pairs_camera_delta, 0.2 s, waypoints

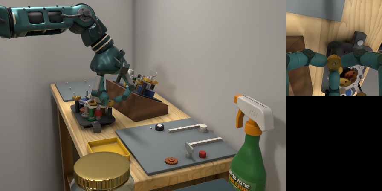R -96 20 904, -1 95 32, -100 0 -4, 25, tips 0 -21 136, 18 10 136, -18 10 136. Base. Camera 379, 1 -95 -32

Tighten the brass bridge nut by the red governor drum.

position x=+0 y=+2 z=+0 rotation rx=+0.2 ry=-7.4 rz=-2.7 grip=-9 thumb thumb_x=+0 thumb_y=+4 thumb_z=+0 index index_x=-4 index_y=-3 index_z=+0 middle middle_x=+4 middle_y=-2 middle_z=+0 | base forward=+0 left=+0 turn_left=-0.1
